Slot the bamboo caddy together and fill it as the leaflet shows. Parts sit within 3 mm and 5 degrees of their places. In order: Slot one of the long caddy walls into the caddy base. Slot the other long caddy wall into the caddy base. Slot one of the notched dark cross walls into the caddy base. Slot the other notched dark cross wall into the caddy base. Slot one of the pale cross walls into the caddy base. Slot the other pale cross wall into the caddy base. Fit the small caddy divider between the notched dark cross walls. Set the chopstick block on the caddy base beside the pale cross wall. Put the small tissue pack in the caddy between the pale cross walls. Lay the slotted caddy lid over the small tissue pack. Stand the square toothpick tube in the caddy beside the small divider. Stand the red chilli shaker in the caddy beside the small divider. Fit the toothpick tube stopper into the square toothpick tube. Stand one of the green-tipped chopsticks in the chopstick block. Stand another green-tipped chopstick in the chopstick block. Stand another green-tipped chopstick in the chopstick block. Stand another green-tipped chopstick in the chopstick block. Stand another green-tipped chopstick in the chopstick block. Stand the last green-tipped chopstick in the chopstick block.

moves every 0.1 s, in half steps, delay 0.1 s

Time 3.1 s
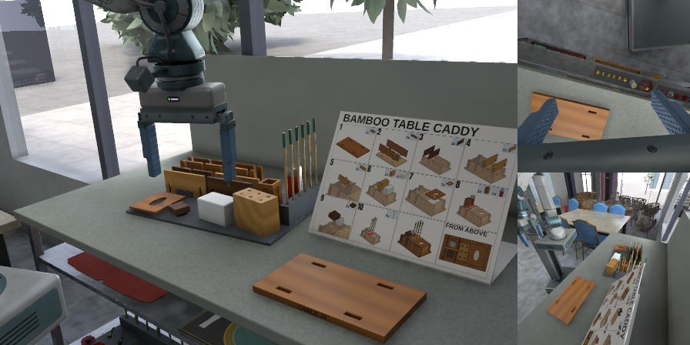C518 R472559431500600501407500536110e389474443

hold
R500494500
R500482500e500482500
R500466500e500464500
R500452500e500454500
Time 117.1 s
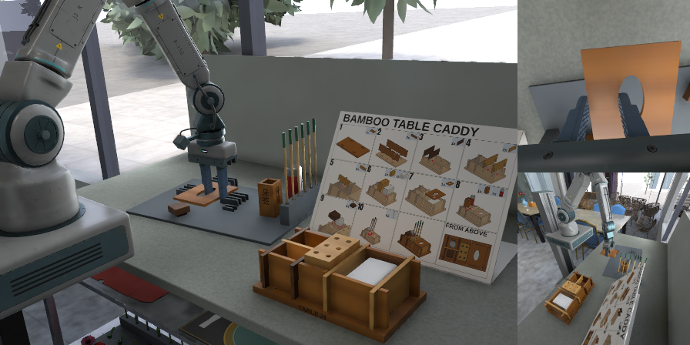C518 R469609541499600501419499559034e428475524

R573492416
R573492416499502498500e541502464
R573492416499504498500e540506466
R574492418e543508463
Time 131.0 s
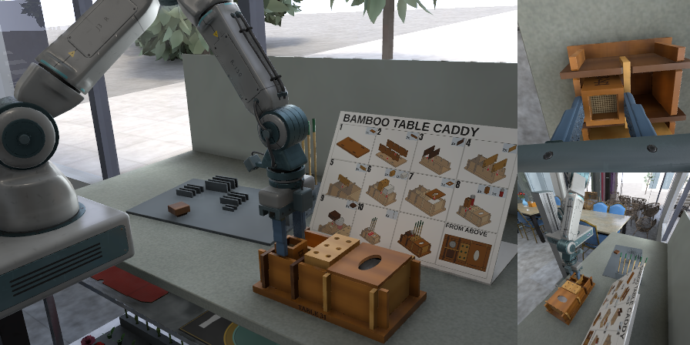C518 R508613477501600502565498576043e459486504

R500502500
R500496500
hold
hold
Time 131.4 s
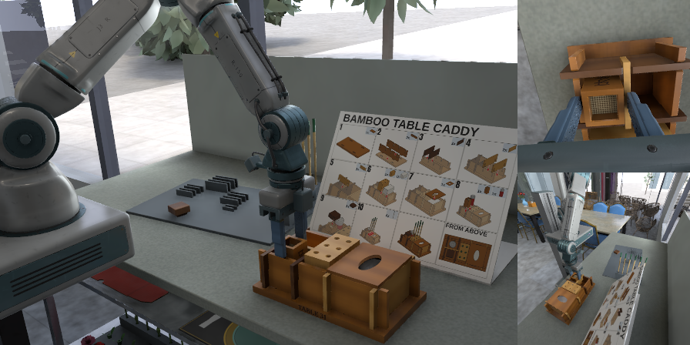C518 R508613477501600501565499576053e459487504

hold
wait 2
R500478500
R501454502
R497430511
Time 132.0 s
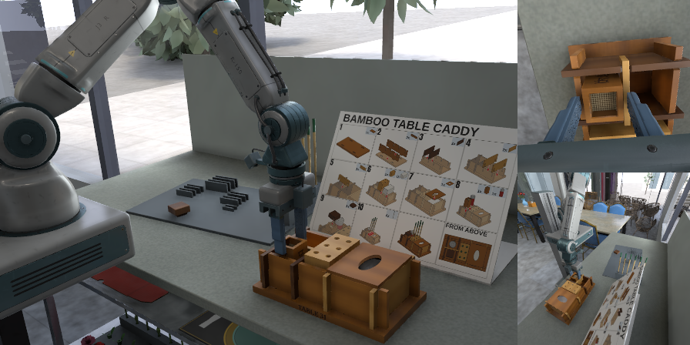C518 R508610477501600501565499576053e458486505

R494418525e443458518
R485426553499498498500e433460531
R479446581498498497500
R477472601497496495500
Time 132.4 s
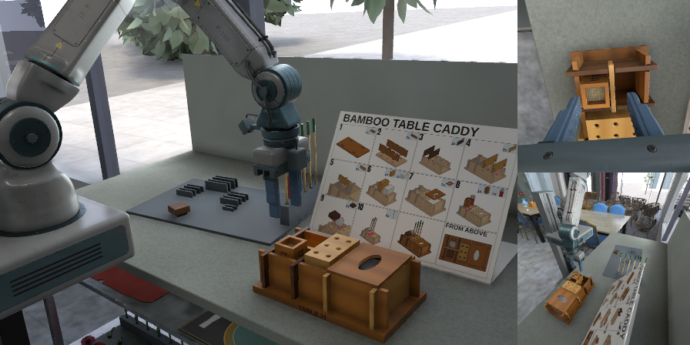C518 R506595485502600501564498577053e447477508

R476490608495496496500
R475500609495496496500
R475502609497496495500
R475500609498496497500
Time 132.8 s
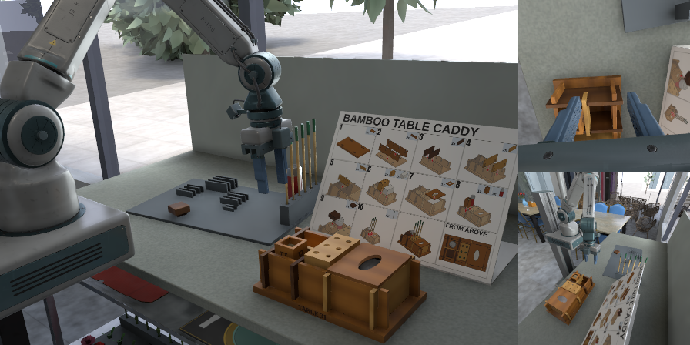C518 R501592508505600498562499578053e434475519

R475500609498498497500
R476500611497498495500
R478500611497496495500
R486500612497496495500
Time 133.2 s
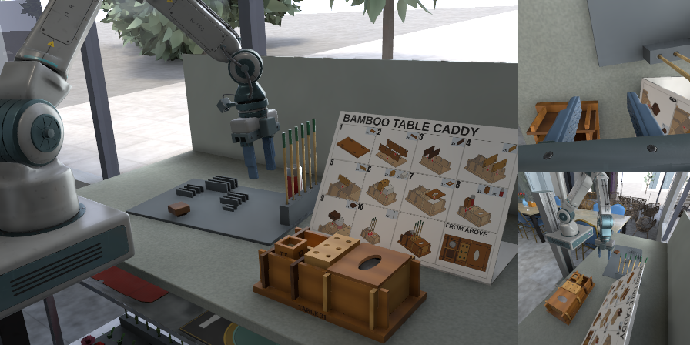C518 R495592531508600495560499580053e424477529

R497502611497496495500e468538555
R511500610497496495500e479546555
R524500609497496495500e493552551
R540500605497496495500e509558546
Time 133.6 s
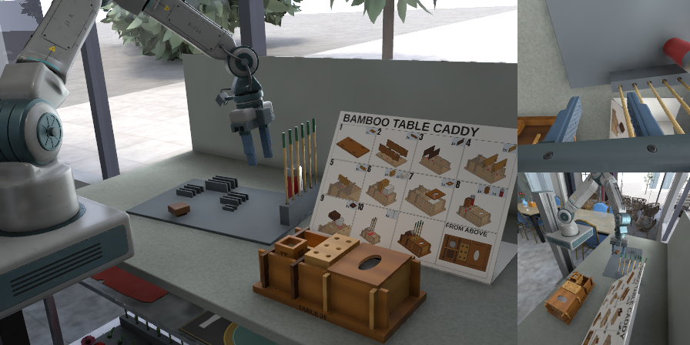C518 R495592555512599493558499581053e417484540

R551500600498496497500e523566542
R564500595498496497500e538570536
R571504586497496495500
R564522567
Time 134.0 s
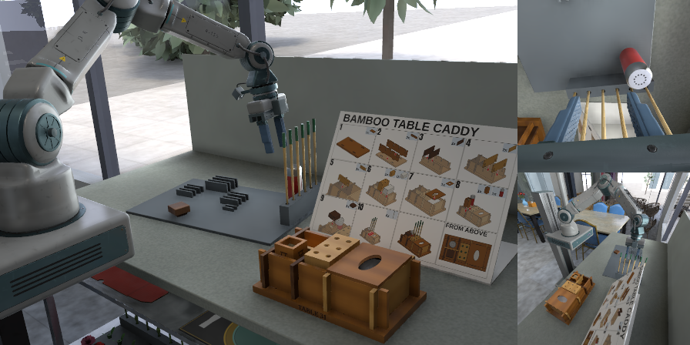C518 R507593576515598490556500583053e422498550

R548542545500498496500
R528548523
R511540507
R502522499
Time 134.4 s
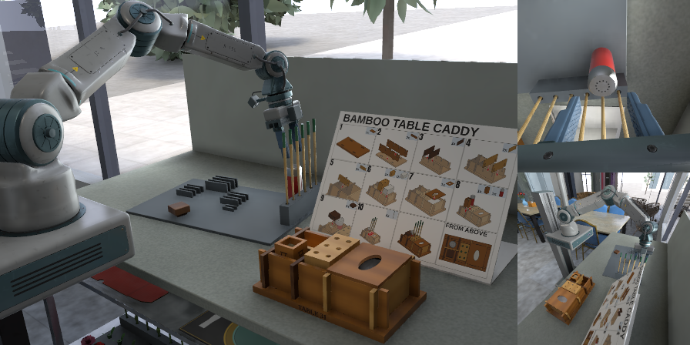C518 R515601584517598489555500584053e431512553

hold
R500500500
hold
R500502500
R499512498
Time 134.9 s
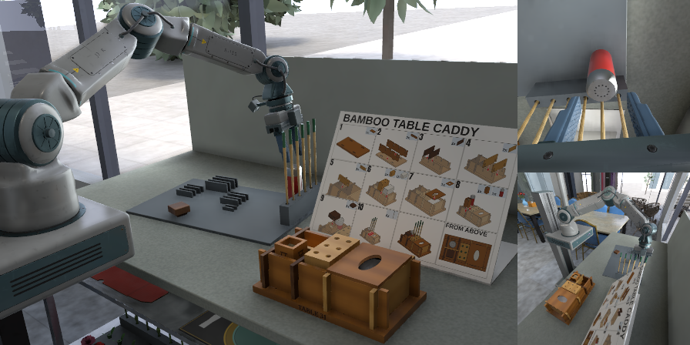C518 R515603584517598490555499584053e431514554

R498524497
R499532498499500503500
R500532500
R502530499500500500500
